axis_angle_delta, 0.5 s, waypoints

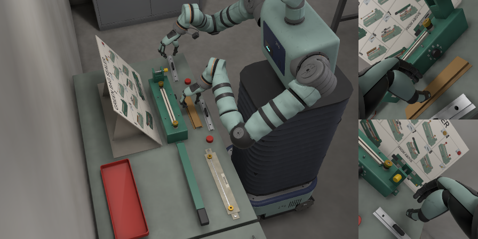R 449 -261 131, 0 0 -100, 100 -1 0, 26, tips 13 20 105, 18 59 105, 3 59 105. L 424 -35 49, 0 0 -100, -100 3 0, 31, tips 12 -18 104, 18 -61 105, 3 -61 105. Base. Camera 743 1011 1245, -16 -62 -76, -96 28 -3

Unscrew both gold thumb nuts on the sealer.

right position: 0.0 0.0 0.0; rotation: -0.98 0.18 -0.07 0.1; gripper: 2.5; thumb: 0.0 0.0 0.0; index: 0.0 0.0 0.0; middle: 0.0 0.0 0.0
left position: 2.2 2.5 3.8; rotation: -0.01 0.00 -1.00 35.5; gripper: 3.1; thumb: 0.0 0.0 0.0; index: 0.0 0.0 0.0; middle: 0.0 0.0 0.0
base: 0.0 0.0 0.0
